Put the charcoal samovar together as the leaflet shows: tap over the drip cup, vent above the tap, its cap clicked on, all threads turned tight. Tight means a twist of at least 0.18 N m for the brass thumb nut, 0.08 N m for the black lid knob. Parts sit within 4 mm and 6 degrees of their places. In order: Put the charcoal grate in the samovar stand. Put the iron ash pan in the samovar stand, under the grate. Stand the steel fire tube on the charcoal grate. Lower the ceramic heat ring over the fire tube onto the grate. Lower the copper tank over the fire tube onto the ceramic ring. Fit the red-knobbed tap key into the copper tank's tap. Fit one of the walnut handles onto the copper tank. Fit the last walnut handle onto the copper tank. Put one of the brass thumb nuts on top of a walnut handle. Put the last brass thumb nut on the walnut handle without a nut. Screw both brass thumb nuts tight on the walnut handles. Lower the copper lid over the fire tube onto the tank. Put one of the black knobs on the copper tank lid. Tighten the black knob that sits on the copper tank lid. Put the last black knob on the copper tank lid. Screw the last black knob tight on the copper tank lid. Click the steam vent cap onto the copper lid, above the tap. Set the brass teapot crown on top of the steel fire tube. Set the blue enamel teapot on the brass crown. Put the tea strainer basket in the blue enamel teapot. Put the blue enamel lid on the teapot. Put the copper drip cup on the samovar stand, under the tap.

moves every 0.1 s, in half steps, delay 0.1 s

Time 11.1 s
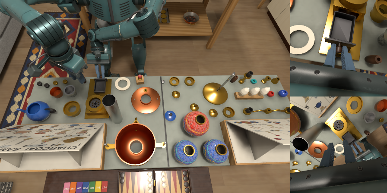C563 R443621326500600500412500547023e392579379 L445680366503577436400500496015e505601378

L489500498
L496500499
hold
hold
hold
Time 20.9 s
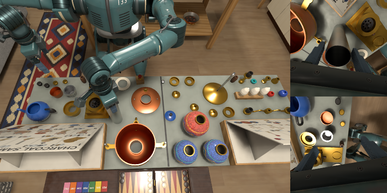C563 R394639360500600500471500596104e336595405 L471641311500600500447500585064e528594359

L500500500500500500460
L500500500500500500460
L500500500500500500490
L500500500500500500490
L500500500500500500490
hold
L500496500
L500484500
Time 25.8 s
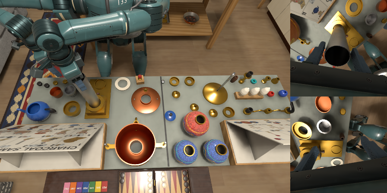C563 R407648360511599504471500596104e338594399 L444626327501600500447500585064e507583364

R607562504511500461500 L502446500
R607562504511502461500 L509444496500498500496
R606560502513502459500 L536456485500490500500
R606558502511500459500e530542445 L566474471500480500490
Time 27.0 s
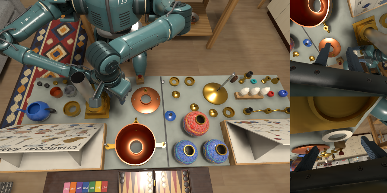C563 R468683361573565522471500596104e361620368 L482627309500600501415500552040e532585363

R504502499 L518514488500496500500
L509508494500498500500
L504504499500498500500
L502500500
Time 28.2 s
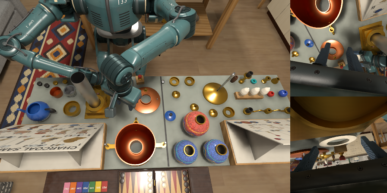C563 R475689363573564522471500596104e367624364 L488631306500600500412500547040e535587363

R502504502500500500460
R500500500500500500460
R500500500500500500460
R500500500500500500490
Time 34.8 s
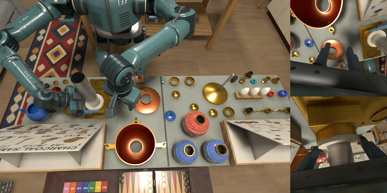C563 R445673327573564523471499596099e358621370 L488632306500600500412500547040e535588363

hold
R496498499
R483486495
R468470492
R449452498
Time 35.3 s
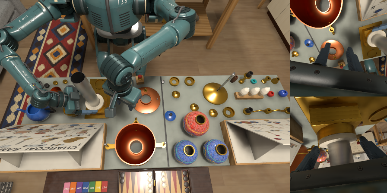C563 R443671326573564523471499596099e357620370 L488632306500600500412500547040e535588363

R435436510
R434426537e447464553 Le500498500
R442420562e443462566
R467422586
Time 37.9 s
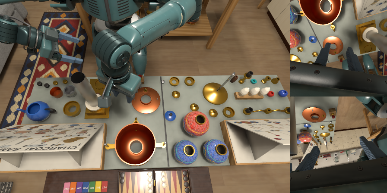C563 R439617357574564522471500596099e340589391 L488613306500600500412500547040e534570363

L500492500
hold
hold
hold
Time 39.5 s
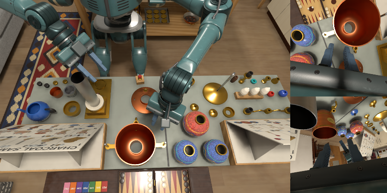C563 R466612322555573459561499579041e370554374 L519639287484594470412500548025e563583370

R523562416508576509500 L537530479491500504500
R521572417507576507500 L522518488
R521578417507578505500 L511510494498500502500
R522580421509574502500
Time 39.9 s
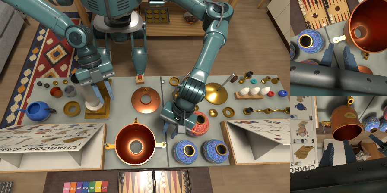C563 R472625303522578442594500535025e399551366 L528646282481591463412501548025e567589372

R525580426506566501500e613596464 L502500498
R519568441504550501500e584602472
R513550461504534499500e554586482
R508532476502520500500e531562490
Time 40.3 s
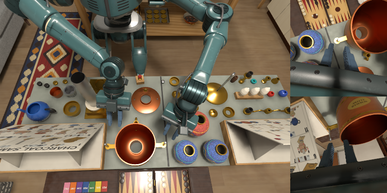C563 R477641288493582443599500487025e422570358 L529647282480591463412500548025e567590372

R504518487500510500500e515536495
R501508494e506514499
Re502506498
hold
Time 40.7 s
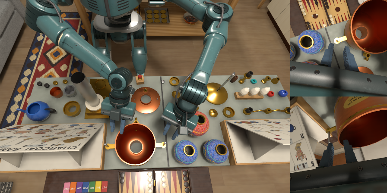C563 R478646284487582445597500477025e427579357 L529647282480591463412500548025e567590372

hold
hold
hold
R497518486500502500500 L499520496
R493534475 L498542490
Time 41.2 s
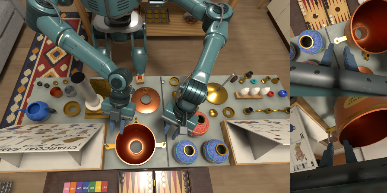C563 R478646284487582444597500477025e427579356 L529647282480591463412500548025e567590372

R495538472 L492562481
R496532476e507546497 L487566474
R497522484 L488556478
R496514491 L491542483
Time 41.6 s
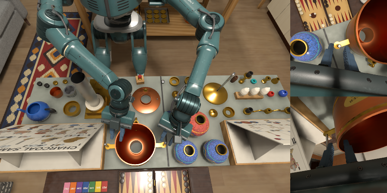C563 R476654278486582445597500477025e429588356 L527660277480591463412500548025e562596368

R499504496498500500500 L494524489
L497512494
hold
hold
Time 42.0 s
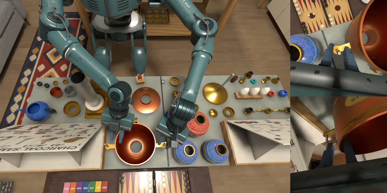C563 R476655277486582444597500476025e430590356 L526665275480591463412500548025e558600366

R500500500500500500475 L502500500500498500475
hold
hold
hold
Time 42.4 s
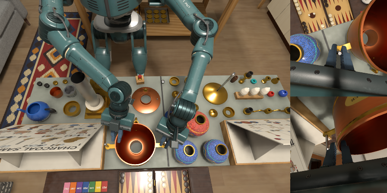C563 R476655277486582444597500476009e430590356 L526665275480591463412500547008e558600366

R498500500 L500500500
hold
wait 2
R500486500 L500486500
R500470502 L500472502
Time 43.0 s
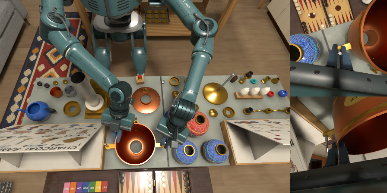C563 R476655277486582444597500476005e430590356 L526665275480591463412500547008e558600366

R502448512 L502450510
R505436526 L505436526
R507420539 L507422537
R505410548 L505414548
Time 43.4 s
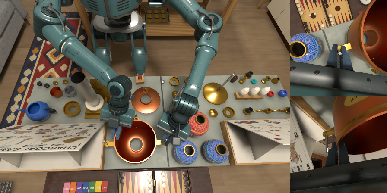C563 R477647280486582445597500476005e427584356 L526656278480591463412500547008e562595368

R500406553 L500408553e543448535
R494406554500498500500 L496408554e537450536
R490408555 L490408553e531456535
R486408554 L488410553e527460534
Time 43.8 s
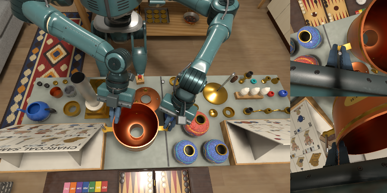C563 R477628291486582444597500476005e421569358 L526638289480591463412499547008e571584376

R481408552 L483410552
R477410551 L477410551
R471410550 L473412550
R467412551 L467414551
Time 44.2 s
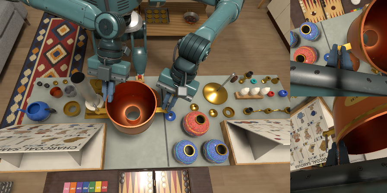C563 R473608302486582444597500476005e413556363 L522618300480591464412499547008e575576382

R461414550 L463416550
R454416549e450454536 L456416549
R446420547e446458539 L448420547
R439424544e440466538 L441426544
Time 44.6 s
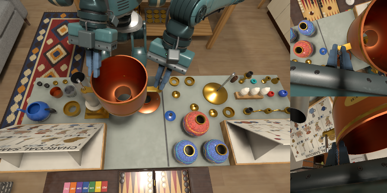C563 R465590313486582444597500476005e402545370 L514600311480591464412499547008e575568384

R430432540 L432434539498500498500
R422442537 L422444537e457452490
R411458533 L413460533e450456485
R408474528 L408476528e445464480
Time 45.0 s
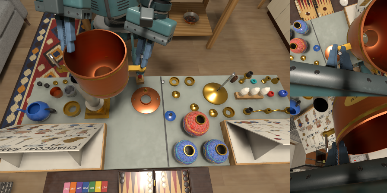C563 R450576322487582444597500476005e388540378 L499586320480591463412499547008e567559382

R411492523 L411496523e445474478
R420506519 L420508519e449482479
R440508515 L439512513e463490485
R460506514 L461510511e474494491
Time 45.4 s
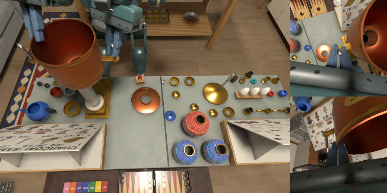C563 R431575327487582444597500477005e370542385 L480584325480591463412499547008e555553378

R479502510 L479506508e487496496
R491498506 L491502504
R497496505 L496500501
R499496504
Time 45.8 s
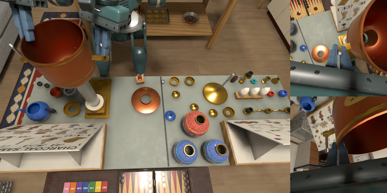C563 R425576329487582444597500476005e364545387 L474586327480591463412499547008e552552376

hold
hold
R500506502 L500510500498500498500
R500518502 L500520500
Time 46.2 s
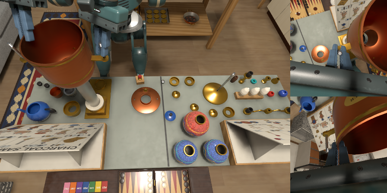C563 R424577329486582444597500476005e364545387 L473586326480591463412499547008e551552376

R500520502 L502522500498500498500
R501514504498500500500 L500516500
R501508504 L500512502
R501504504 L502508502
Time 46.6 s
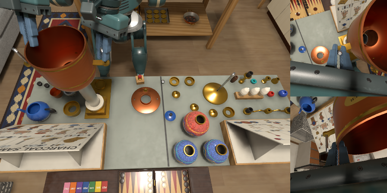C563 R424582329486581444597500476005e363546386 L473591326480590462412500547008e552553375

hold
hold
hold
R500510502 L500512502
R500526502 L500530502
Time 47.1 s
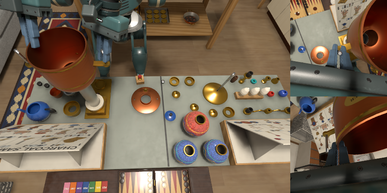C563 R424582329486581444597500476005e363547386 L473592326480590463412500547008e553554375

R500540502 L500544500
R500548502 L502550502
R500552502e494514491 L502554502
R500552502e497512493 L500554500
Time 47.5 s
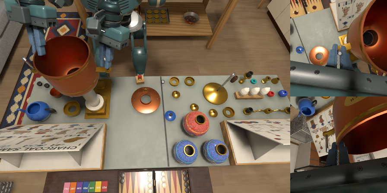C563 R424592329486581443597500476005e362550384 L473602326480590462412500547008e554557374

R501552504e498516490 L500554502
R501552504e498518488 L500554502
R500552502e497518486 L500554500
R500552502e499516486 L500554500
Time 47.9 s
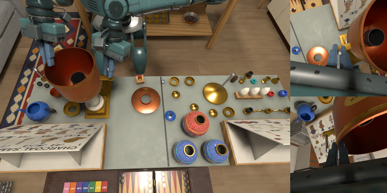C563 R424605329486581443597500476005e361554382 L473614326480590462412500547008e555562372

R501552504e499518486 L500556502
R501552504502498500500e502518487 L502554502500502498500
R500550502e501520486 L502554500
R500550502e503520485 L502554500
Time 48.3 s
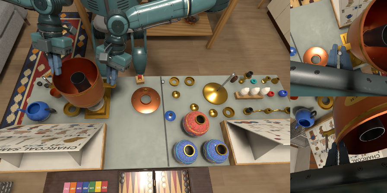C563 R424617329486581444597500476005e361558378 L473627326480591463412500547008e555567369

R499552504e504518487 L502554502
R499550504 L500552502
R499538504 L500542502
R500526502 L502530502
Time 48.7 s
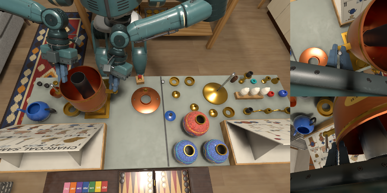C563 R424630328486581444597500476005e362563374 L473640326480590463412500547008e554573367

R500514502 L504518499
R498506502 L502510500
hold
R498500502
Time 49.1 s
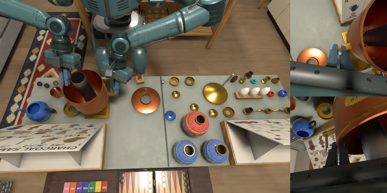C563 R425635328486581444597500476005e363565373 L473644326479590463412500548008e554576366

hold
hold
R498502502500500500517 L502504500498500498514
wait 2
L498500500500500500500
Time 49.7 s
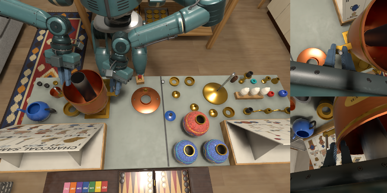C563 R424635329486581443597500476016e363565373 L474645326480590462412500547019e554576366

hold
hold
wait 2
R501492506 L501488504e501486504
R503478516 L506470511
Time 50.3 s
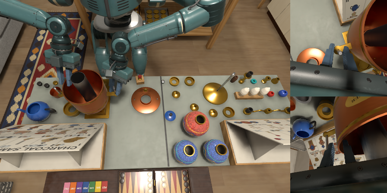C563 R424635329486581444597500476022e363565373 L473645326480590462412500547022e554576366

R505464526500498500500 L510460521500502500500
R504460530502496500500 L513462526502506500500
R486470535508484499500 L519486535505518495500
R459492540514464499500 L526522550511536492500
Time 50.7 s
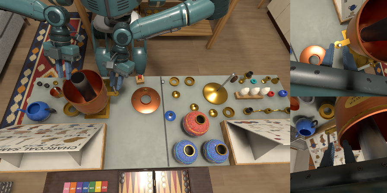C563 R425628334487582444597500478022e361562375 L475638330479590463413500549022e557572369

R441512542520448498507 L530550562514554487506
R435530543524438499500e400566606 L535562567515566485500
R434540541525434503509 L537564568515570481504
R438544536526432507500 L537562564512572479500e515516505
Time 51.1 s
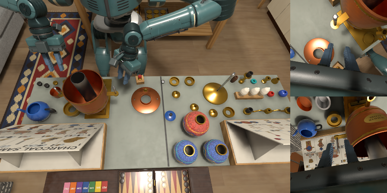C563 R413630343506589455599500514029e341572394 L482646343476595480438501578028e565576373

R439548534525430512505 L538562562510574478503
R441552532523430514500 L540562560506574477500
R438554530520432519500 L540562562504570477500
R436556528518432521500 L541562557500566478500
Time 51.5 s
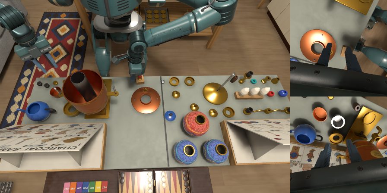C563 R400641351516596479579500561038e332584409 L490660357486599498489501599034e567581373

R434556529514434522500 L536554550499554482500
R434556527512440520500 L525538538498538488500e497504494
R443546521507452517500 L515524524499522494500
R458534514504466511500 L508514511499510496500
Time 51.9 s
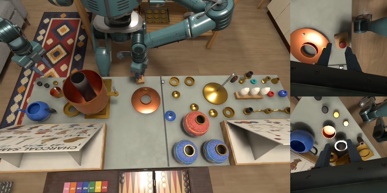C563 R386653357507600497541500591038e331589413 L498672368499600500530500596034e566584372

R475520509501480508500 L505506505500504498500
R487510505501490504500
R494504501 L500500500
R498502500500500502500
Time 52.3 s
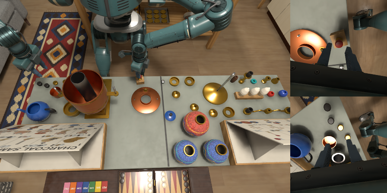C563 R379659360501600500524500597038e330591415 L499673370500600500535500594034e566584371

hold
hold
hold
L500516500
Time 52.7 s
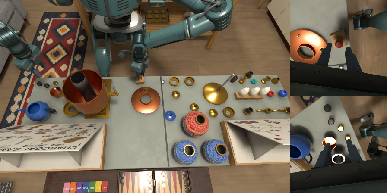C563 R379659360500600500524500597038e330591415 L499674370500600500534500594034e566585371

L500534502
L500536502
L500530500
L500520500
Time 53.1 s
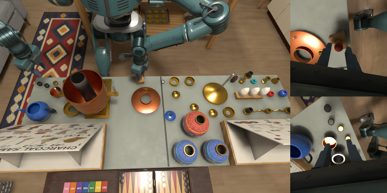C563 R379659360500600500524500597038e330591415 L499679370500600500534500594034e565588370

L500510500500500500466
hold
L500502500
hold
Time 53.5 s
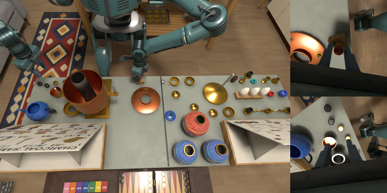C563 R379659360500600500524500597038e330591415 L499682370500600500534500594024e564590370

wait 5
L500500500
L500496500
L500478500
L498458500500502500500
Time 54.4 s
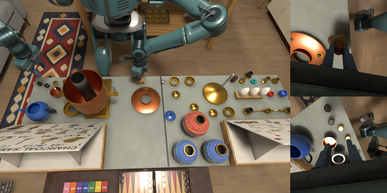C563 R379659360500600500524500597038e330591415 L499682370500600500534500594020e564590370

L487436498500510500500
L472422493500522500500e481446497
L446418484500542498500
L420420476502558498500
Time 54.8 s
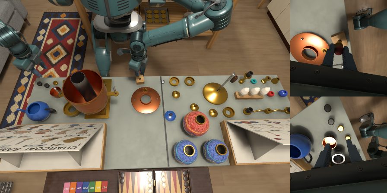C563 R379659360500600500524500597038e330591415 L496669369500600499542501591020e564582370

L405428473502568500500
L399438470502572500500
L396448467500574500500
L394454465500572500500
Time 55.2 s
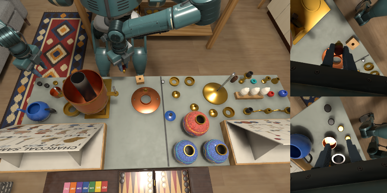C563 R379659360500600500524500597038e330591415 L477653363501600500580499560020e547573364

L396466469500564500500e407498481
L403476472500556502500e412504486
L429486479500538502500e435508492
L457494486498522500500e459504498
